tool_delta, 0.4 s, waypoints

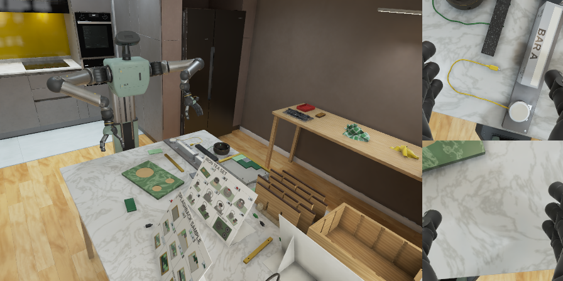R -589 926 1543, 19 90 -38, -78 -9 -62, 114, tips 0 -67 145, 23 65 146, 0 65 147, -23 65 146. L -76 819 1914, 36 88 -31, -64 -1 -77, 115, tips 0 67 145, 23 -66 146, 0 -66 147, -23 -65 147. Base. Camera 1080, 3 47 88, 100 -7 0

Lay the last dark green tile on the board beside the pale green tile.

R500500500500500500499t500500500i500500500m500500500r500501500 L435632534483493516506t500503500i500497500m500496499r500497499 B500500500
